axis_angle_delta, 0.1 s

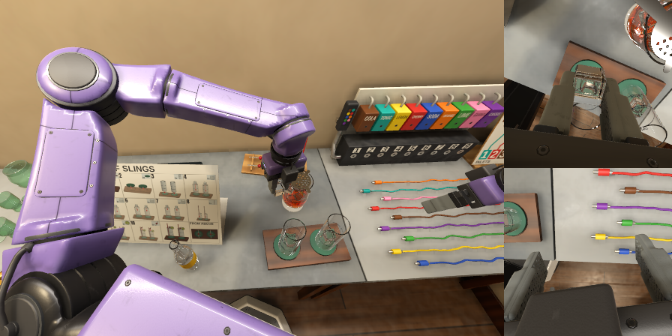R 504 -337 1118, 21 15 -97, 57 -82 0, 94. L 434 61 1083, 0 1 -100, 63 -78 -1, 29. Base. Head 20 51. Camera 122 26 1537, 59 22 -78, 34 -94 0

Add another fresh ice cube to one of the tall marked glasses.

right position: 0.0 0.0 0.0
left position: -3.8 -5.9 -1.8; rotation: -0.08 0.03 -1.00 8.0; gripper: 1.9
base: 0.0 0.0 0.0
head: -0.1 0.0
